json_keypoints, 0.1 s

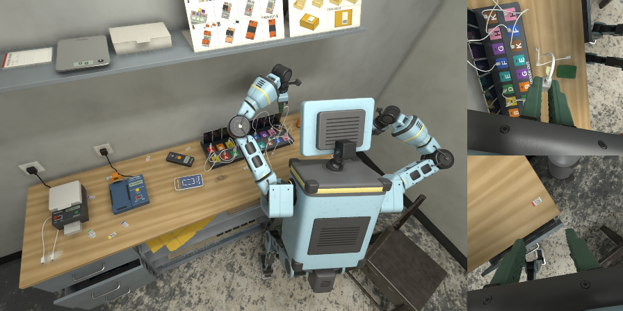R 432 -347 1106, 26 1 -97, -1 -100 -1, 55. L 479 172 1257, 2 -21 -98, -100 3 -2, 10. Base. Camera -433 529 2036, 61 -9 -78, -7 -100 6
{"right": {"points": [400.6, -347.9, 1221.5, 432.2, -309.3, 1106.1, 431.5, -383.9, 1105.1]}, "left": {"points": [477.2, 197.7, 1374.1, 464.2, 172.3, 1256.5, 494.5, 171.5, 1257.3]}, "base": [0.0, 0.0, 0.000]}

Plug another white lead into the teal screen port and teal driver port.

{"right": {"points": [400.5, -347.9, 1221.6, 432.1, -309.3, 1106.2, 431.4, -383.9, 1105.2]}, "left": {"points": [479.2, 188.0, 1381.2, 470.1, 154.9, 1265.8, 490.1, 154.6, 1266.0]}}
